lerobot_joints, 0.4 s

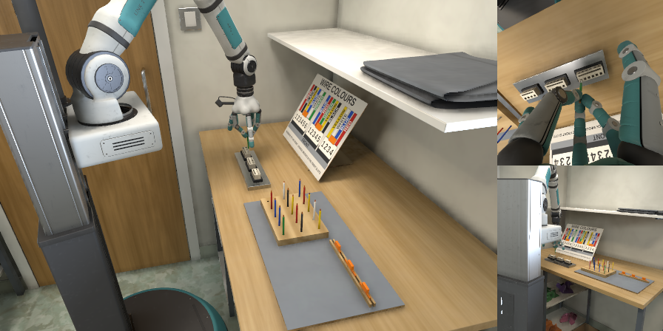R joints -19 37 112 0 31 17, 523 156 123, 0 0 -100, 100 2 0, 1, tips 0 -8 146, 89 -29 145, 5 7 147, -6 7 147, -89 -29 145. Torso joints 774. Base. Camera 23 -912 630, 37 80 -48, 90 -44 -4
{"j1.pos": -18.5, "j2.pos": 36.7, "j3.pos": 111.9, "j4.pos": -0.2, "j5.pos": 31.3, "j6.pos": 17.5, "grip.pos": 1, "thumb_x.pos": 0.0, "thumb_y.pos": -7.5, "thumb_z.pos": 145.7, "index_x.pos": 88.8, "index_y.pos": -28.9, "index_z.pos": 145.1, "middle_x.pos": 5.4, "middle_y.pos": 6.8, "middle_z.pos": 146.7, "ring_x.pos": -5.7, "ring_y.pos": 7.2, "ring_z.pos": 146.9, "little_x.pos": -89.3, "little_y.pos": -29.1, "little_z.pos": 145.3, "t1.pos": 773.8, "forward.pos": 0.0, "left.pos": 0.0, "turn_left.pos": 0.0}

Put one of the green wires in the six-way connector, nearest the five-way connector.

{"j1.pos": -18.5, "j2.pos": 37.9, "j3.pos": 111.5, "j4.pos": -0.2, "j5.pos": 30.5, "j6.pos": 17.6, "grip.pos": 0, "thumb_x.pos": 0.0, "thumb_y.pos": -1.2, "thumb_z.pos": 141.6, "index_x.pos": 88.9, "index_y.pos": -28.9, "index_z.pos": 145.0, "middle_x.pos": 0.0, "middle_y.pos": -0.4, "middle_z.pos": 141.4, "ring_x.pos": -0.4, "ring_y.pos": -1.4, "ring_z.pos": 141.1, "little_x.pos": -89.2, "little_y.pos": -29.2, "little_z.pos": 145.4, "t1.pos": 773.8, "forward.pos": 0.0, "left.pos": 0.0, "turn_left.pos": 0.0}
